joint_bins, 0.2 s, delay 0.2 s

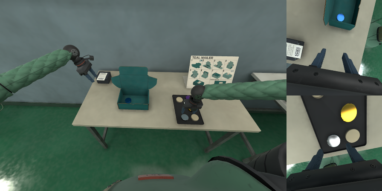R joints 84 79 -118 127 67 -64 68, 505 -430 871, 0 0 -100, -25 -97 0, 69. L joints 72 44 -76 90 94 -81 -62, 842 204 1024, -8 -33 -94, -97 25 0, 51. Torso joints 795. Base. Head -12 48. Camera 139 -19 1552, 65 -14 -75, -21 -98 0

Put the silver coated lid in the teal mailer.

121 123 125 122 122 136 132 161 128 128 128 129 128 128 128 117 129 128 128 128 128 128
